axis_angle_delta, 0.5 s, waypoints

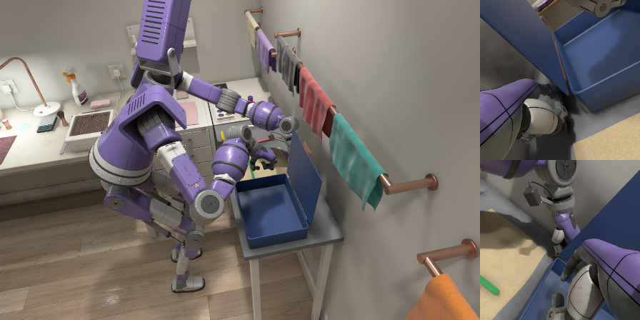R 424 -163 842, -9 -1 -100, 99 10 -9, 11, tips 18 28 106, 17 65 107, 6 44 74, -10 40 66. L 572 -128 742, 0 0 -100, -18 98 0, 0, tips 33 -78 95, 29 -111 120, 5 -40 64, -10 -38 59. Base. Camera 232 -1137 1757, 8 75 -65, 99 -16 -6

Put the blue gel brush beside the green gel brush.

right position: 0.0 0.0 0.0; thumb: 0.0 0.1 0.0; index: 0.0 0.0 0.0; middle: 0.0 0.0 0.0; ring: 0.0 0.0 -0.1
left position: 0.0 0.1 -0.2; thumb: 0.0 -0.1 0.0; index: 0.0 0.0 0.0; middle: 0.0 0.0 0.0; ring: 0.0 0.0 0.0
base: 0.0 0.0 0.0
